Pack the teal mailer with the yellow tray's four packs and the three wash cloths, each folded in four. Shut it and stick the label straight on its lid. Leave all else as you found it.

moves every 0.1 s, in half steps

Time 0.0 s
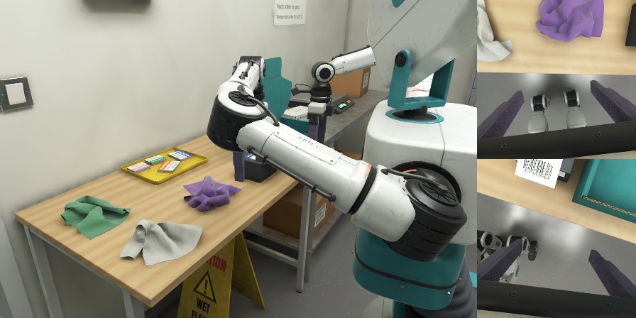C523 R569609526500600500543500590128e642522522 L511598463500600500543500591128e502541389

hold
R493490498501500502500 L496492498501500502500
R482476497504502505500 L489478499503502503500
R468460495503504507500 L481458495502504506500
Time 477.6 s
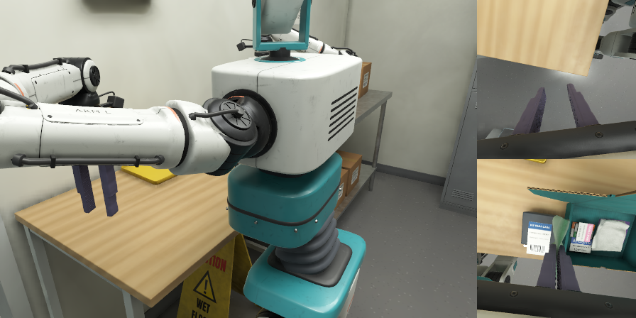C523 R525575549502600503557497582004e592539545 L434591400500600500597500474042e437525325

R514500524
R512500521503500497500e509498495
R515500522e511500494
R515500522504500499500e509502495
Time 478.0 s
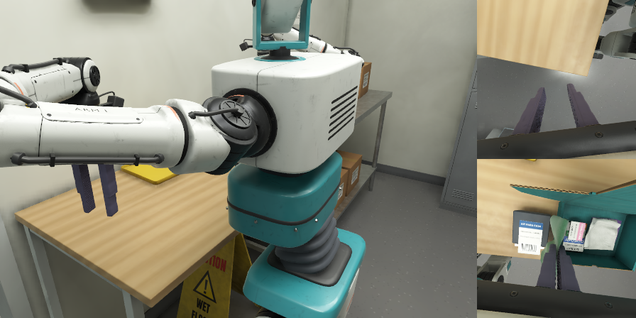C523 R529575555504600505557494582004e594539544 L434591400500600500597500474042e437524325

R512500518e506504495
R511500517e505502496
R510500515502500499500e505502496
R507500512e503500497
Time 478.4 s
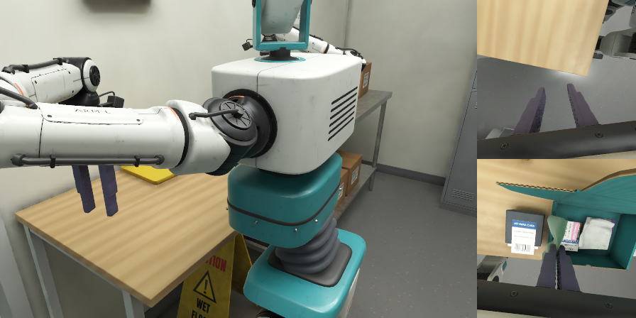C523 R531575558504600506557492582004e595540543 L434591400500600500597500474042e437524325

R505500509502500499500e503502497
R503500507e502502499
Re500502500
Re499502498
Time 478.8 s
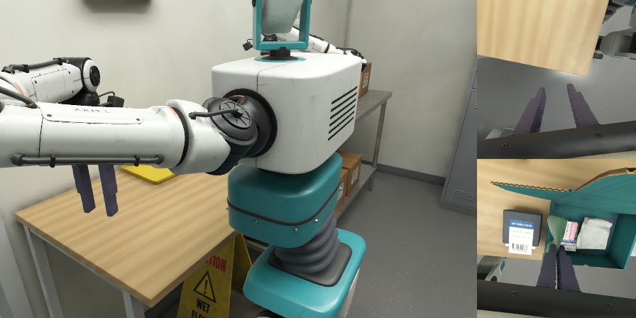C523 R532575559505600507557491582004e596540543 L434591400500600500597500474042e437524325

Re499502498
Re499502498
Re499502498
Re499502498
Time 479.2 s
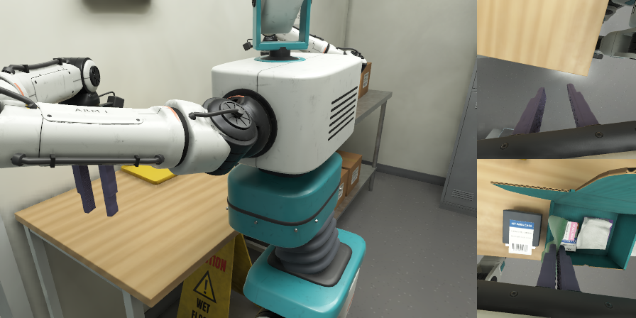C523 R532575559505600507557491582004e596540543 L434591400500600500597500474042e437524325

Re499502498
Re499502498
Re499502498
Re499500498
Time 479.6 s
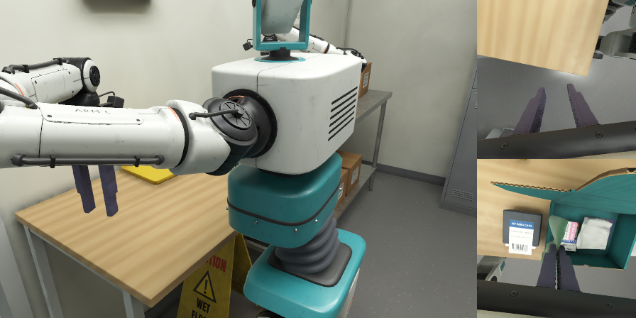C523 R532575559505600507557491582004e596540543 L434591400500600500597500474042e437524325

Re499500498
Re499500498
Re499502498
Re499500498
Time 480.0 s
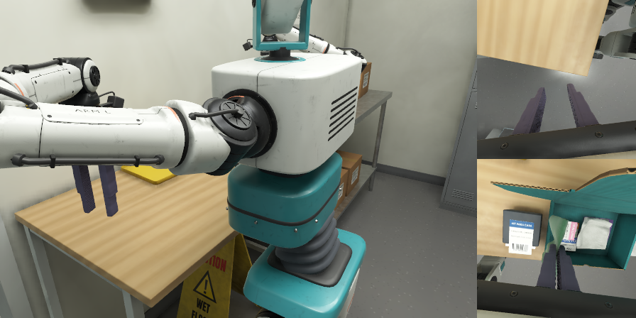C523 R532575559505600507557491582004e596540543 L434591400500600500597500474042e437524325

Re499500498
Re499500498
Re499500498
Re499500498
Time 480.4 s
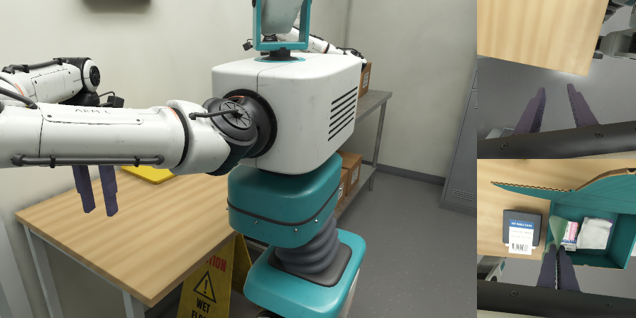C523 R532575559505600507557491582004e596540543 L434591400500600500597500474042e437524325

Re500500500
Re500500500
Re500500500
Re500500500
R499502498
R493516488
R485530478
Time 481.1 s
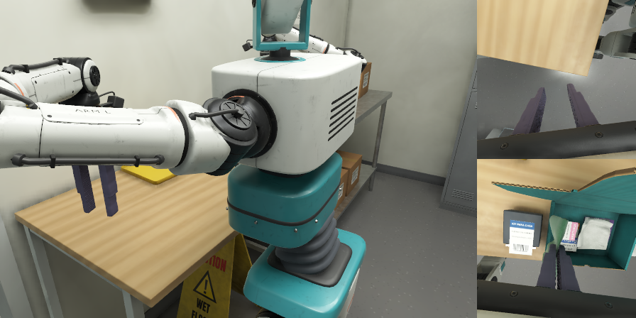C523 R531577558505600507557491582004e596540543 L434591400500600500597500474042e437524325

R485530478
R489524483
R495514491
hold
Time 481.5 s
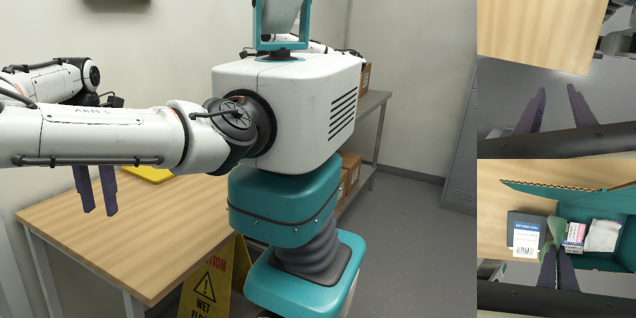C523 R529582555505600507557491582004e596540543 L434591400500600500597500474042e437524325

hold
hold
hold
hold
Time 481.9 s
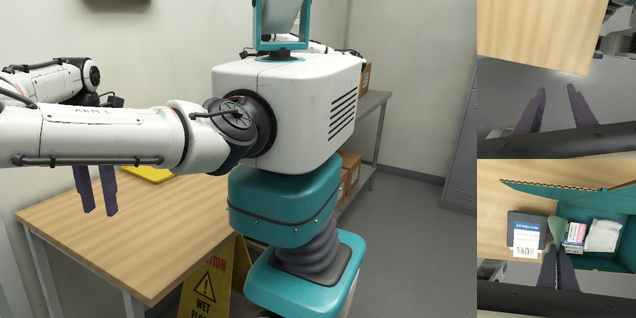C523 R529582555505600507557491582004e596540543 L434591400500600500597500474042e437524325

hold
hold
hold
hold
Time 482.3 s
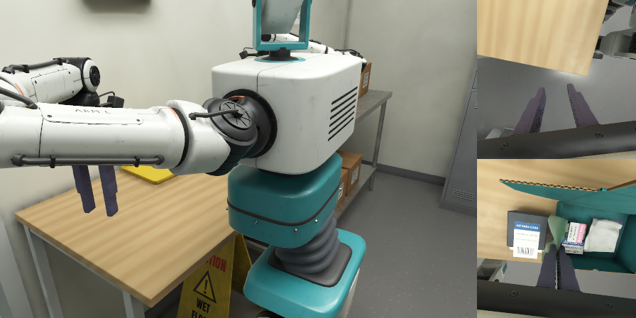C523 R529582555505600507557491582004e596540543 L434591400500600500597500474042e437524325

hold
hold
hold
hold
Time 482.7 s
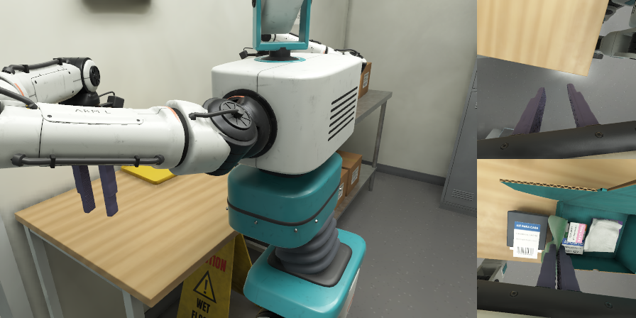C523 R529582555505600507557491582004e596540543 L434591400500600500597500474042e437524325

hold
hold
hold
hold
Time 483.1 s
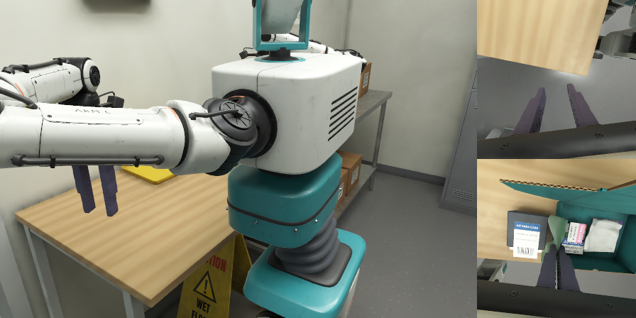C523 R529582555505600507557491582004e596540543 L434591400500600500597500474042e437524325

hold
hold
R508498514502500499500
R518498529503500497500
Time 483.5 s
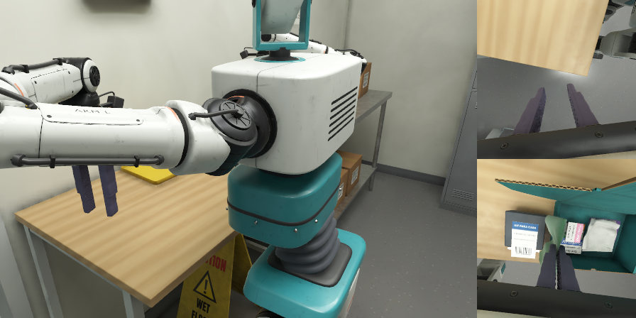C523 R529582556505600508557491582004e596540543 L433591400500600500597500474042e437524325

R529498543505500496500
R539496556509500495500
R542496561509500495500
R542494561508500494500
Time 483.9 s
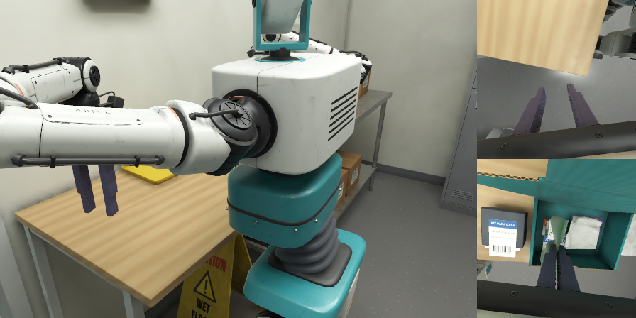C523 R538581569509599512556485581004e600542541 L434591400500600500597500474042e437524325

R542494561509500492500
R542496561511500494500
R542494561511500494500
R542492561512500493500
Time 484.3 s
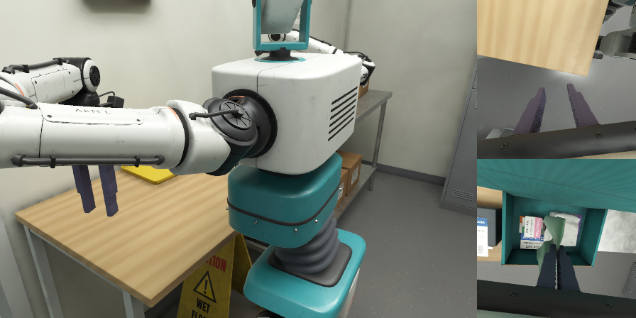C523 R548580582513597519555477580004e602542539 L434591400500600500597500474042e437524325

R542492561512500493500
R542492561512500493500
R542492561511500491500
R540492563511500491500
